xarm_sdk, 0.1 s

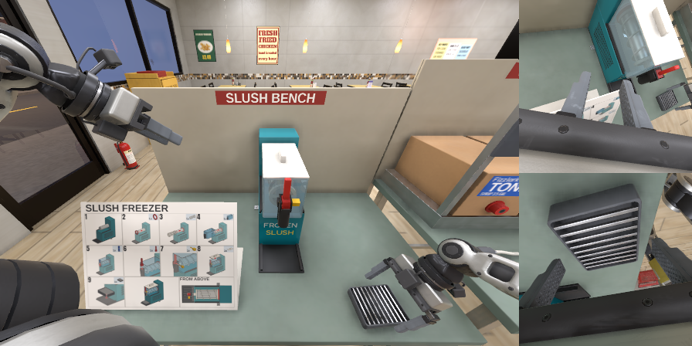R 462 -141 50, -29 41 -86, -83 -56 1, 110. L 327 392 442, 70 -14 -70, 0 -98 19, 37. Base. Head 30 33. Camera 117 45 583, 73 42 -54, 50 -87 0
right.set_servo_cartesian([462.2, -141.2, 50.2, 179.6, 30.2, -56.2])
right.set_gripper_position(850)
left.set_servo_cartesian([327.3, 392.3, 442.2, 164.5, -43.5, 10.9])
left.set_gripper_position(289)
base.move(0.0, 0.0, 0.0)
head.move(29.9, 32.8)

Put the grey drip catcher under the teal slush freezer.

right.set_servo_cartesian([462.5, -140.7, 29.5, 179.7, 30.1, -56.2])
base.move(-0.2, 0.0, 0.0)
